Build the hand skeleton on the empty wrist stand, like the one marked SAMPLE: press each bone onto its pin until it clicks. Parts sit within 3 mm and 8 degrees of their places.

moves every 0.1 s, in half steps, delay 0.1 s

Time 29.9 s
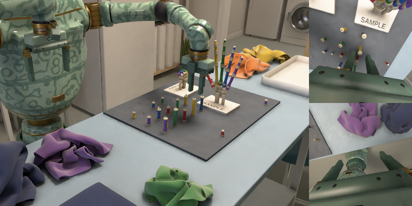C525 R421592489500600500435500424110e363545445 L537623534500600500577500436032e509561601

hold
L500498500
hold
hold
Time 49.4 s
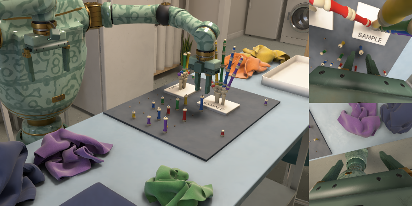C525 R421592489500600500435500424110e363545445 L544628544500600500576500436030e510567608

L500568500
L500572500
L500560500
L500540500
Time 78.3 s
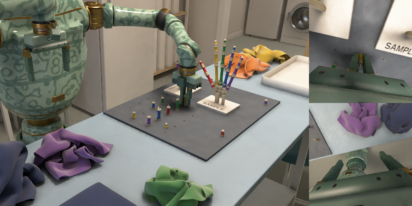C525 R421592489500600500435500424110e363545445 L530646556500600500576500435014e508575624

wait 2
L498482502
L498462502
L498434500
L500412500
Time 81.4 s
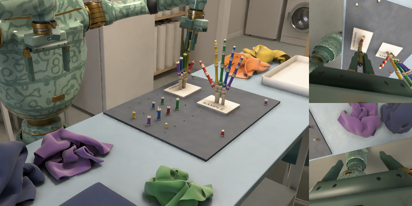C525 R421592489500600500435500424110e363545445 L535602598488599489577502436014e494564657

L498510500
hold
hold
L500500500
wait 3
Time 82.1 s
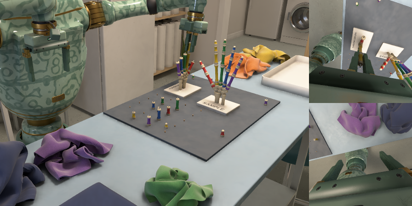C525 R421592489500600500435500424110e363545445 L535603598488599489577502436014e494564657

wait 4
L500500500500500500518
hold
L500498500500500500526
L500488502
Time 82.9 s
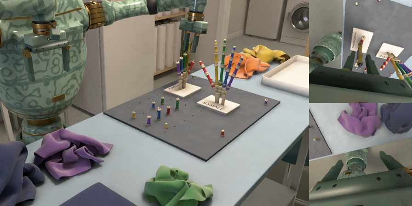C525 R421592489500600500435500424110e363545445 L535603598488599489577502436046e494564657

L501474504
L495474483500500498500
L484484446503500496500
L478498420505500495500
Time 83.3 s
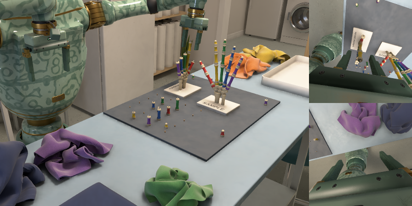C525 R421591489500600500435500424110e363545445 L535598595489599489577502436054e496562654

L475506411506500493497
L473516411506500493500
L473530413503500495494
L474542417503502495500
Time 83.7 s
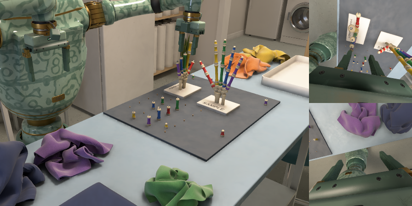C525 R421592489500600500435500424110e363545445 L529601576494600495577502436045e503560642

L477550422503500495494
L478558426503500496500
L479564431503500496493
L483568435501500494500
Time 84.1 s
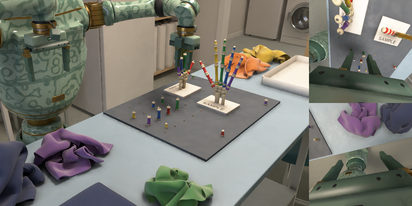C525 R421592489500600500435500424110e363545445 L525613559497600498576501435032e507564628

L482570439501500494500
L485560452503500496500
L490548469
L495530485
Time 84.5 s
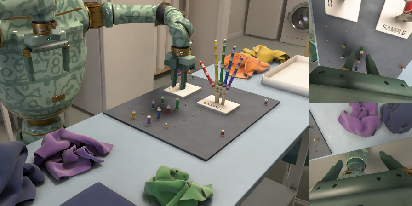C525 R421592489500600500435500424110e363545445 L521627547499600501576501435032e509569618

hold
hold
hold
hold
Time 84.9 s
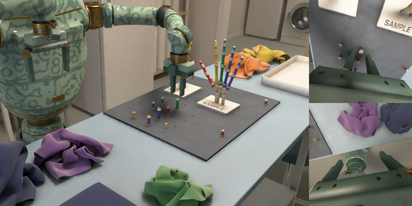C525 R421592489500600500435500424110e363545445 L521630545500600500576500435032e509570617

L502520502
L504542503498500498494
L504556501
L500560500
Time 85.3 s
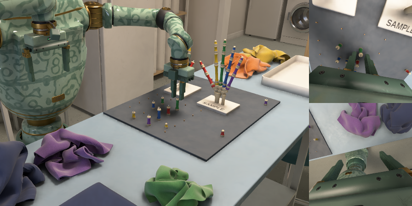C525 R421592489500600500435500424110e363545445 L522640545501600500576499435026e509574617

L500550500
L500532502
L500516502
hold
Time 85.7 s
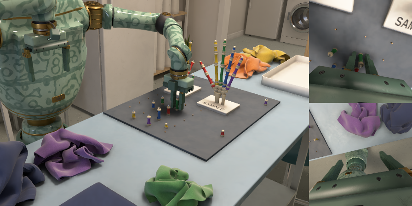C525 R421592489500600500435500424110e363545445 L522646546501600500576499435026e509578617

hold
L498498500500500500474
hold
hold
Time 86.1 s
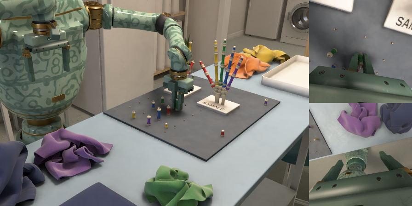C525 R421592489500600500435500424110e363545445 L522646545501600500576499435014e509578617

hold
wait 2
L500482502
L499462504
L502440519
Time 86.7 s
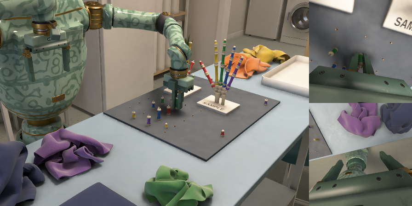C525 R421592489500600500435500424110e363545445 L522642546501600500576499435014e509576618

L507426538
L510418549500500502500
L510416553
L509416557
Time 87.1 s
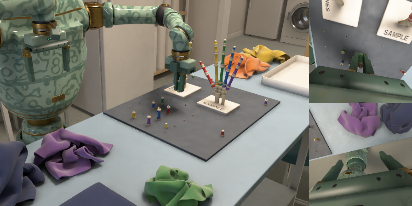C525 R421592489500600500435500424110e363545445 L524625555500600499576499435014e508568628

L510418559
L512420564
L513426568
L515432575502500502500
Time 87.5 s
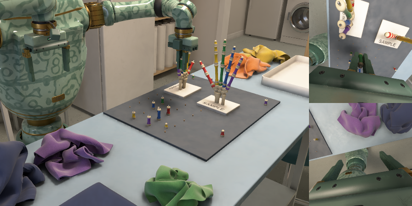C525 R421592489500600500435500424110e363545445 L526608569500600499576499435014e504562639

L517438579
L518450583
L515462585500500502500
L512480570
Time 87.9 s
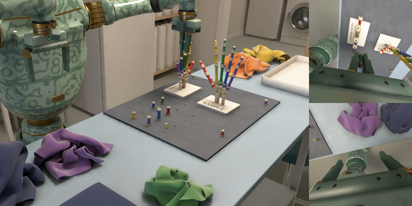C525 R421592489500600500435500424110e363545445 L530596589499600498576499435014e498560651

L509496547
L505502524
hold
hold
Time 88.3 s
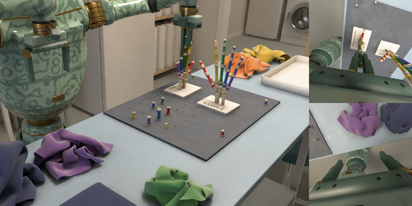C525 R421592489500600500435500424110e363545445 L531596593498600498576500435014e496561655

hold
hold
L500510500502498500500
L498520500
L498522500
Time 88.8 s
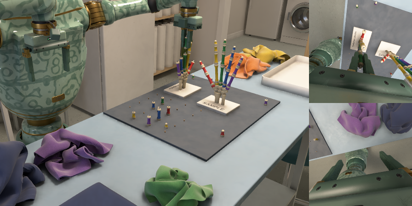C525 R421592489500600500435500424110e363545445 L531598593498600499577501436014e496562654

L498518500
L498518502
L498518502
hold
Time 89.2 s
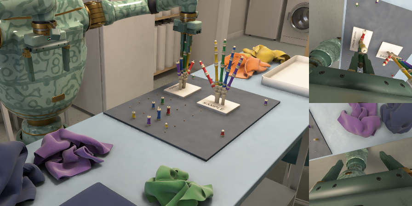C525 R421592489500600500435500424110e363545445 L531602593498600499577501436014e495563655

L500506502
hold
hold
L500500500500500500500
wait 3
L500500502500500500518
hold
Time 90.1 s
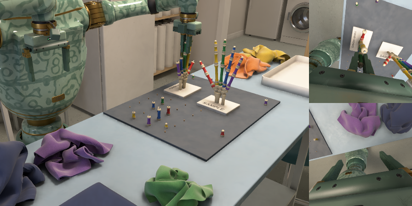C525 R421592489500600500435500424110e363545445 L531602593498600499577501436014e495563655

hold
hold
L500492500500500500522
L500480502
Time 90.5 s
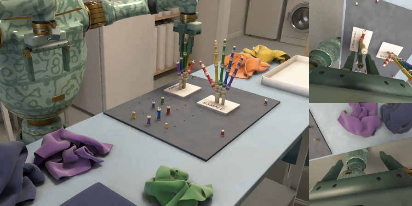C525 R421592489500600500435500424110e363545445 L531602593498600499577501436046e495563655

L494478489500500500497
L480496457
L470516429502500498497
L466530416
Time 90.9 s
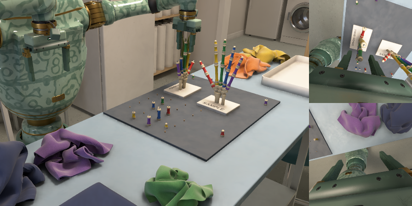C525 R421592489500600500435500424110e363545445 L528601587498600499577501436048e499561650

L463536413500500500497
L462538415
L462538415498500500497
L465538413
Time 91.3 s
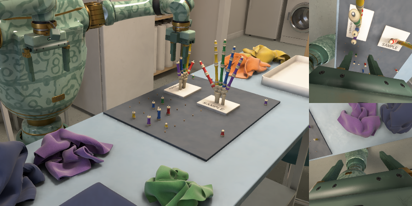C525 R421592489500600500435500424110e363545445 L520610565499600501577501436042e505562636

L465538413498502500497
L465538413
L465538413498500500497
L463538413
